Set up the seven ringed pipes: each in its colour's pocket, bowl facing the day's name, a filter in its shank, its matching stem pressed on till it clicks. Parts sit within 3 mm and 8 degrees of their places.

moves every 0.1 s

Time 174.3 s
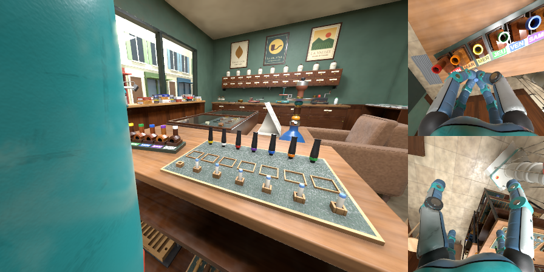C515 R602482199500600501447500585126t500427623i572500623m500572623r428500623e603451130 L414516394500600500600500509004t500508624i508500623m500491624r491500623e401449323 E558516

L458496530500497500500
L460498529500497500500
L468502523
L478504516501498501500
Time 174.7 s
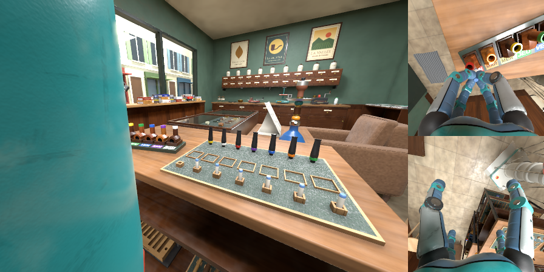C515 R602482199500600501447500585126t500427623i572500623m500572623r428500623e603451130 L399517404501600499599499512004t500508624i508500623m500491624r491500623e407452332 E558516

L488503508
hold
L499499500
hold
hold
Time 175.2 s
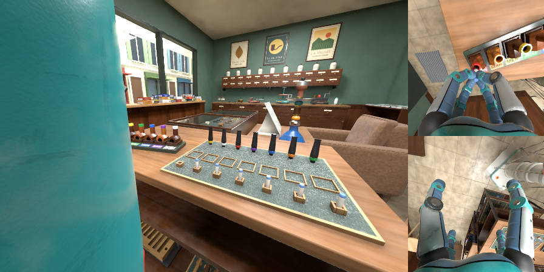C515 R602482199500600501447500585126t500427623i572500623m500572623r428500623e603451130 L397517406500600500599500513004t500508624i508500623m500491624r491500623e409452335 E558516

L500501500500504500500
L500503500501507501500
L500505500
L499506500
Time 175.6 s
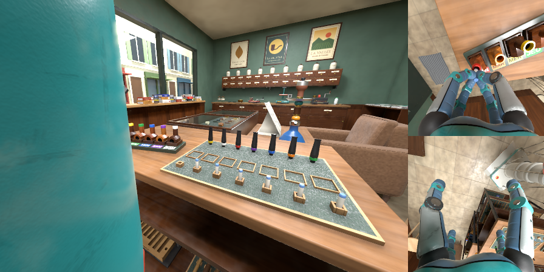C515 R602482199500600501447500585126t500427623i572500623m500572623r428500623e603451130 L397519406499600501600501507004t500508624i508500623m500491624r491500623e409453335 E558516

L500506500
L500505500
L500505500
L500505500
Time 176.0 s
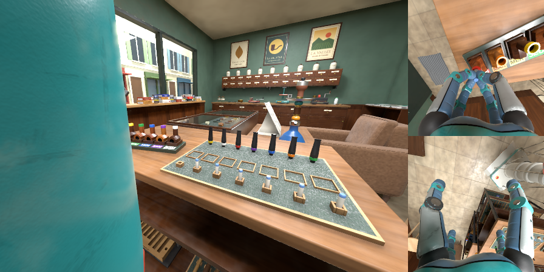C515 R602482199500600501447500585126t500427623i572500623m500572623r428500623e603451130 L397522406499600501600501507004t500508624i508500623m500491624r491500623e409453336 E558516

hold
hold
hold
L499502500
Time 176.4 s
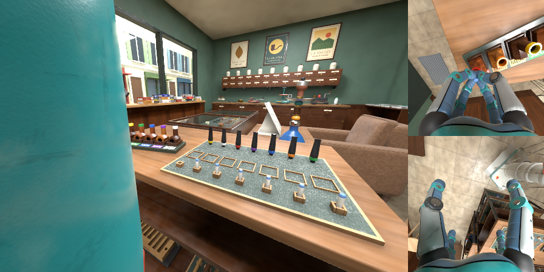C515 R602482199500600501447500585126t500427623i572500623m500572623r428500623e603451130 L397523406499600501600501507004t500508624i508500623m500491624r491500623e410453336 E558516

L499505500t500494497i494500497m500508496r506500497
Lt500498499i498500499m500503499r502500499
Lt500501500i501500500m500499500r499500500
Lt500502500i502500500m500498500r498500500
Lt500503500i503500500m500497500r497500500
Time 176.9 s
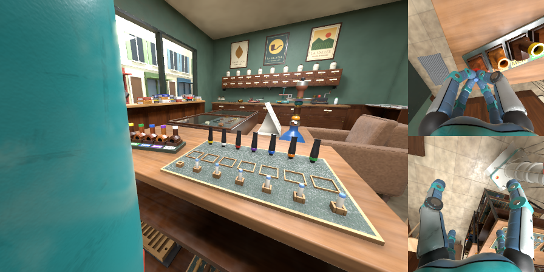C515 R602482199500600501447500585126t500427623i572500623m500572623r428500623e603451130 L397524406499600501600501507007t500510624i510500623m500489624r489500623e410453336 E558516

Lt500504500i504500500m500496500r496500500
Lt500505500i505500500m500495500r495500500
Lm500497499r497500500
Lt500502499r499500500
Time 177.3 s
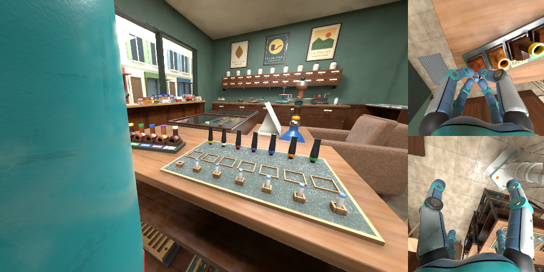C515 R602482199500600501447500585126t500427623i572500623m500572623r428500623e603451130 L397524406499600501600501507016t500515624i514500623m500485624r485500623e410453336 E558516

hold
L500498499
L500490499e497501499
L501482498t500501500i502500500m500498500r498500500e495499495
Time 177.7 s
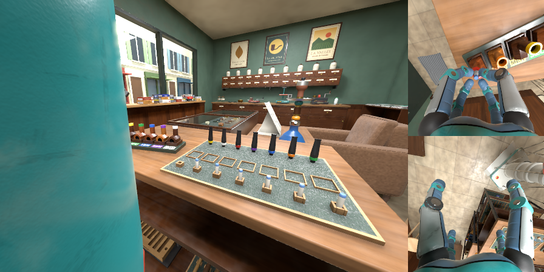C515 R602482199500600501447500585126t500427623i572500623m500572623r428500623e603451130 L397521406499600501600501507017t500515623i515500623m500485623r485500623e409453336 E558516

L512479491500501499500e490494488
L524480482t500501500i501500500e484492479
L534486475500502500500e483491475
L540495471e486492477
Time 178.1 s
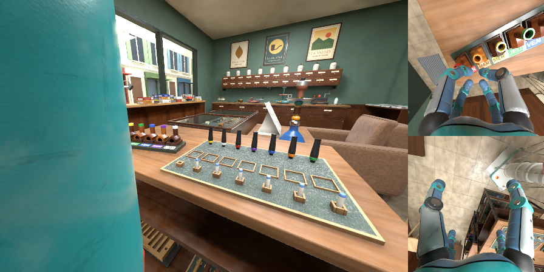C515 R602482199500600501447500585126t500427623i572500623m500572623r428500623e603451130 L409515398500600501600500505020t500516623i517500623m500483623r483500623e404450327 E558516

L543501469499502500500e489494480
L544503469499502500500e492496485
L543504469499502500500e494496488
L543505469500502499500e496497492
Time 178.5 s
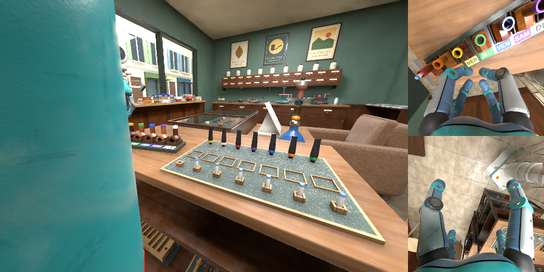C515 R602482199500600501447500585126t500427623i572500623m500572623r428500623e603451130 L428517385499600501600501502020t500516623i517500623m500483623r483500623e400448320 E558516

L543505470500502499500e498497495
L543504470499502500500e500498499
L543504469499502500500
L543504469
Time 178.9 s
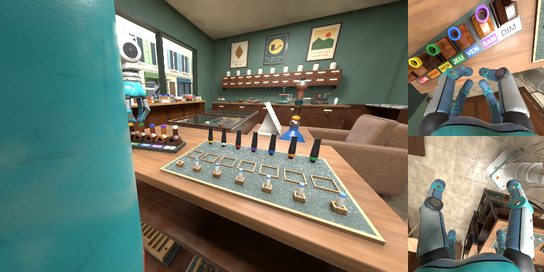C515 R602482199500600501447500585126t500427623i572500623m500572623r428500623e603451130 L447519372499600501600501499020t500516623i517500623m500483623r483500623e400447319 E558516

L543505469499502499500
L543505470
L543504470500502500500e511503518
L543504469500502500500e514505522
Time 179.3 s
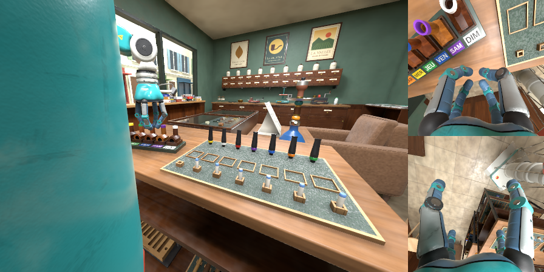C515 R602482199500600501447500585126t500427623i572500623m500572623r428500623e603451130 L466522359499600501600501496020t500516623i517500623m500483623r483500623e404446325 E558516

L542504470500502500500e518505526
L542504470499502500500
L543504470499502499500
L543505469
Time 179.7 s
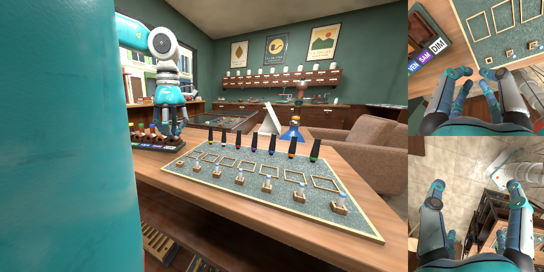C515 R602482199500600501447500585126t500427623i572500623m500572623r428500623e603451130 L484524346500600500600500494020t500516623i517500623m500483623r483500623e414448337 E558516

L542506469500502500500
L539507472
L531509478500501500500
L520509485500501499500
